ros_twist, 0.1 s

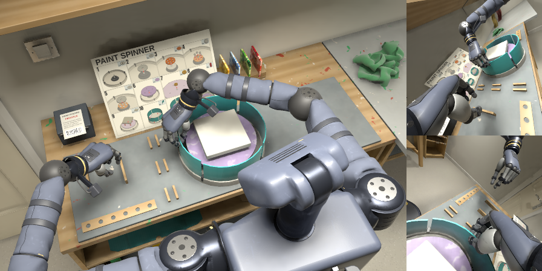R 525 130 134, -5 -5 -100, -26 97 -3, 0, tips 17 42 123, 21 56 124, 3 52 120, -10 40 66, -21 39 60. L 458 346 190, 16 -19 -97, -62 74 -25, 10, tips 15 -30 124, 15 -66 126, 6 -44 74, -10 -40 66, -21 -39 60. Base. Camera -208 246 1199, 56 -15 -82, -30 -95 -3

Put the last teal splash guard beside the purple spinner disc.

right_twist: {linear: {x: -0.004, y: -0.004, z: -0.023}, angular: {x: 0.00, y: 0.00, z: 0.00}}
right_gripper: {position: 0.000}
right_thumb: {thumb_x: 0.000, thumb_y: 0.000, thumb_z: 0.000}
right_index: {index_x: 0.000, index_y: 0.000, index_z: 0.000}
right_middle: {middle_x: 0.000, middle_y: 0.000, middle_z: 0.000}
right_ring: {ring_x: 0.000, ring_y: 0.000, ring_z: 0.000}
right_little: {little_x: 0.000, little_y: 0.000, little_z: 0.000}
left_twist: {linear: {x: 0.000, y: 0.000, z: 0.000}, angular: {x: 0.00, y: 0.00, z: 0.00}}
left_gripper: {position: 0.011}
left_thumb: {thumb_x: 0.000, thumb_y: 0.000, thumb_z: 0.000}
left_index: {index_x: 0.000, index_y: 0.000, index_z: 0.000}
left_middle: {middle_x: 0.000, middle_y: 0.000, middle_z: 0.000}
left_ring: {ring_x: 0.000, ring_y: 0.000, ring_z: 0.000}
left_little: {little_x: 0.000, little_y: 0.000, little_z: 0.000}
cmd_vel: {linear: {x: 0.000, y: 0.000}, angular: {z: 0.00}}
